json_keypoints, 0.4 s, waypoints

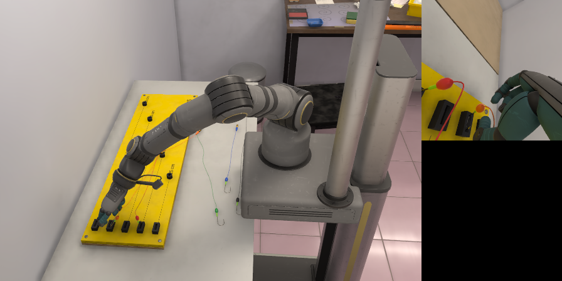R 530 205 69, 33 -8 -94, 42 91 7, 13, tips 14 21 91, 14 58 92, 5 37 62. Base. Camera 147 923 935, 10 -77 -63, -99 -10 -4
{"arm": {"points": [490.7, 214.8, 181.5, 523.2, 190.0, 67.5, 537.2, 220.3, 69.8], "thumb": [14.4, 21.1, 90.8], "index": [14.4, 57.8, 91.6], "middle": [5.0, 36.7, 62.3]}, "base": [0.0, 0.0, 0.000]}

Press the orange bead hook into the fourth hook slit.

{"arm": {"points": [456.6, 214.5, 169.9, 509.6, 188.8, 64.0, 523.2, 219.1, 68.8], "thumb": [13.7, 20.8, 91.1], "index": [14.9, 57.7, 91.6], "middle": [5.3, 36.7, 62.0]}, "base": [0.5, -0.3, 0.000]}
